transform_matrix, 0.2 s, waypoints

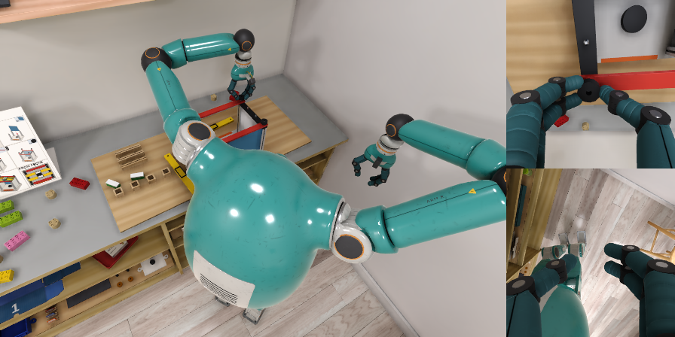R 297 -242 265, 3 1 -100, -6 -100 -1, 31, tips 0 -25 145, 12 23 147, -12 23 147. L 427 311 264, 1 1 -100, -83 56 -1, 17, tips 0 17 145, 12 -16 145, -12 -17 145. Base. Camera -393 -124 1001, 56 23 -79, 48 -88 8
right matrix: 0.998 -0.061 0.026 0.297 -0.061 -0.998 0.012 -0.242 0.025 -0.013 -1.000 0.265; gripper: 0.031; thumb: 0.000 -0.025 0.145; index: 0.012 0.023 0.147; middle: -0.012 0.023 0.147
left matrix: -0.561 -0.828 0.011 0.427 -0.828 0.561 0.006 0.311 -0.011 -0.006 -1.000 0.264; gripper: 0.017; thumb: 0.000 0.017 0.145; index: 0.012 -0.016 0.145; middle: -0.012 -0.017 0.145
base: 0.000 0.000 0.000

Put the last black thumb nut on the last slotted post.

right matrix: 0.998 -0.059 0.012 0.298 -0.059 -0.998 0.009 -0.242 0.012 -0.009 -1.000 0.265; gripper: 0.030; thumb: 0.000 -0.024 0.145; index: 0.012 0.023 0.146; middle: -0.012 0.023 0.146
left matrix: -0.490 -0.872 0.010 0.427 -0.872 0.490 0.007 0.310 -0.011 -0.005 -1.000 0.263; gripper: 0.003; thumb: 0.000 0.016 0.144; index: 0.012 -0.015 0.145; middle: -0.012 -0.015 0.145
